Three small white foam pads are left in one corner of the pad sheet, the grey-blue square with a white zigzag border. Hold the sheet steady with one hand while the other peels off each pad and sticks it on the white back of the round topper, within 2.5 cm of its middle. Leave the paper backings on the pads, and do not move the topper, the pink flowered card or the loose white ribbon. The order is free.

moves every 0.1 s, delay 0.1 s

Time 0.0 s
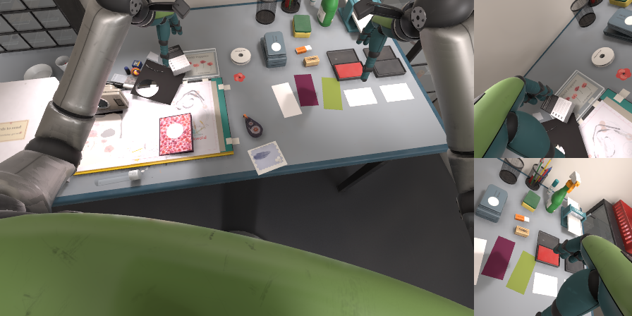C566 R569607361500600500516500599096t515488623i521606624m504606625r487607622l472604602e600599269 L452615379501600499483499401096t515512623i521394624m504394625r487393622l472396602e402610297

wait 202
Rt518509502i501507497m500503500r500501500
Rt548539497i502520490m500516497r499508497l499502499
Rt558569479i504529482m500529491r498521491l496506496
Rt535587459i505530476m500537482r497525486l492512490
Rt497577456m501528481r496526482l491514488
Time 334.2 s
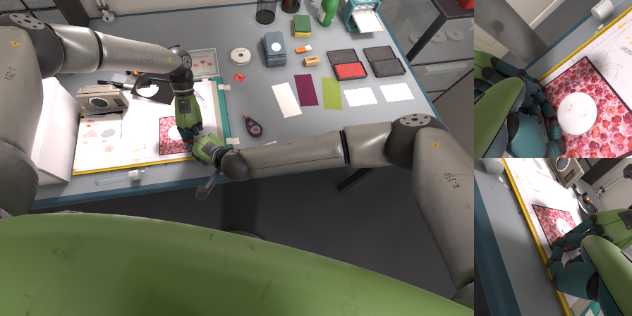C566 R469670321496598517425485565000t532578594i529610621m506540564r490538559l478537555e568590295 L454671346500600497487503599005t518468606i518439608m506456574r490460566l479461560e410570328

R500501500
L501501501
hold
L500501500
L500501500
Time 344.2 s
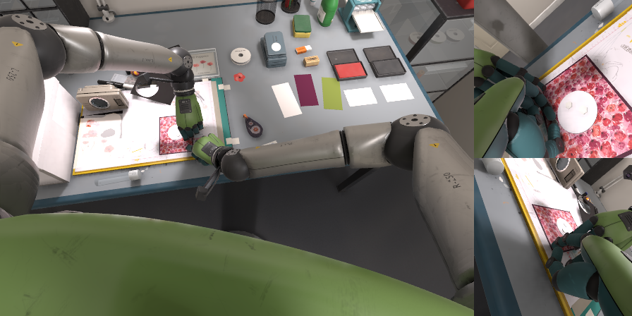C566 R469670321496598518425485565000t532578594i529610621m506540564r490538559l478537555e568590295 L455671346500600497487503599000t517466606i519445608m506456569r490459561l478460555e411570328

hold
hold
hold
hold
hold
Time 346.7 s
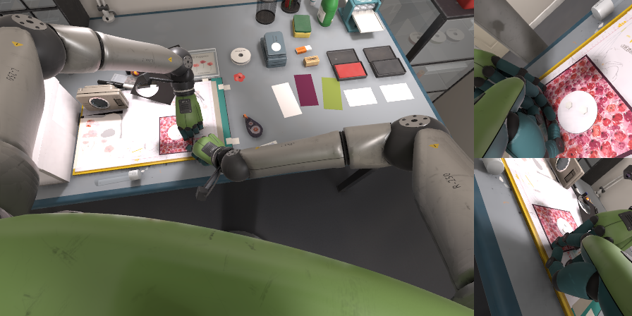C566 R469670321495598518425485565000t532578594i529610621m506540564r490538559l478537555e568590295 L455671346500600497487503599000t517466606i519445608m506456569r490459561l478460555e411570328

Ri500498501
hold
hold
hold
hold
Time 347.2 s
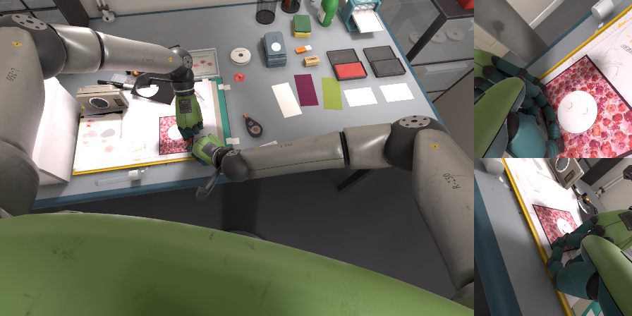C566 R469670321495598518425485565000t532578594i529610621m506540564r490538559l478537555e568591295 L454671346500600497487503599000t517466606i519445608m506456569r490459561l478460555e411570328

hold
hold
Ri500498501
hold
hold
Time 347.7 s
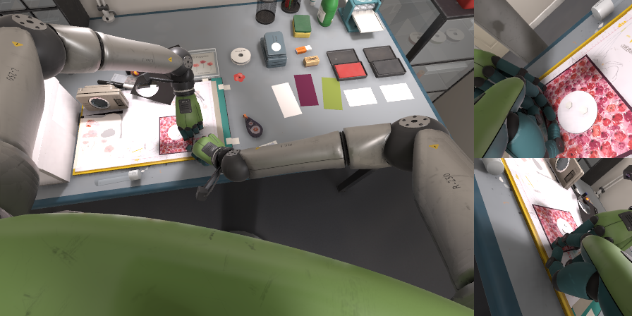C566 R469670321495598518425485565000t532578594i529610621m506540564r490538559l478537555e568591295 L455671346500600497487503599000t517466606i519445608m506456569r490459561l478460555e411570328

hold
hold
Ri500498500
hold
hold
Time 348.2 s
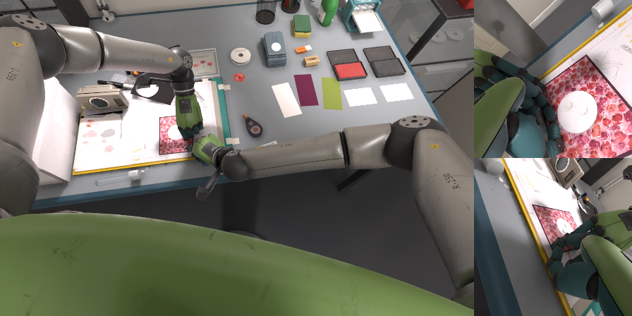C566 R469670321495598518425485565000t532578594i529610621m506540564r490538559l478537555e568591294 L455671346500600497487503599000t517466606i519445608m506456569r490459561l478460555e411570328

hold
R501503500i500497501 Li501503498r500500499
hold
hold
R500504500i500496502
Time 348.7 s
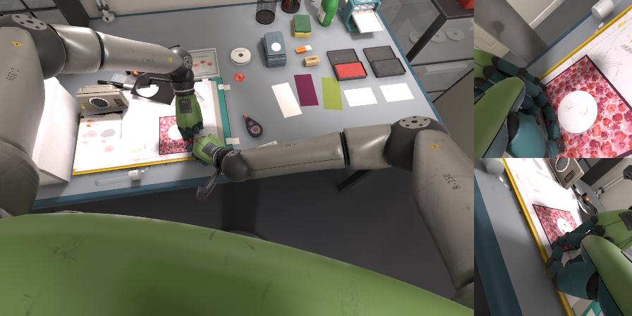C566 R469671322495598518425484565000t532578594i529610621m506540564r490538559l478537555e568591294 L455671346500600497487503599000t517466606i519445608m506456569r490459561l478460555e411570328

hold
R501504500
R501505500
hold
hold
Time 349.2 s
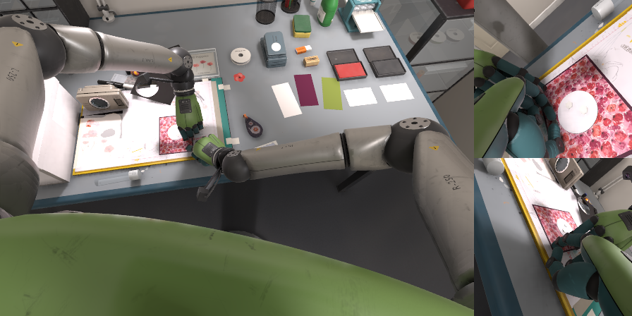C566 R469671322494598518425483565000t532578594i528610621m506540564r490538559l478537555e568591294 L454671346500600497487503599000t517466606i519445608m506456569r490459560l478460555e411570328

hold
hold
Ri501495502
hold
hold
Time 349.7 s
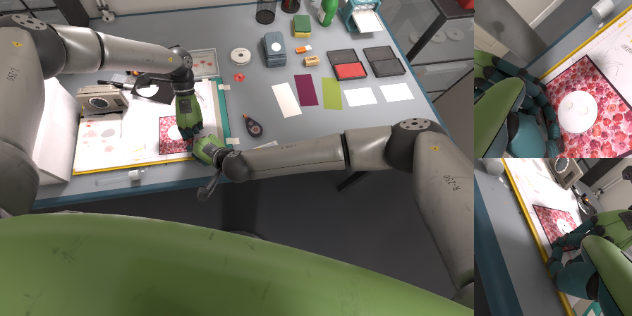C566 R469671322494598518425483565000t532578594i529610621m506540564r490538559l478537555e568591294 L454671346500600497487503599000t517466606i519445608m506456569r490459560l478460555e411570328

hold
hold
hold
hold
hold
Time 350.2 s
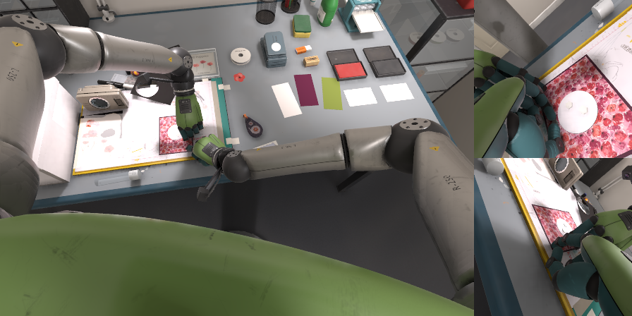C566 R469671322494598518426483565000t532578594i529610621m506540564r490538559l478537555e568591294 L454671346500600497487503599000t517466606i519445608m506456569r490459560l478460555e411570328

hold
hold
Ri501494502
hold
hold
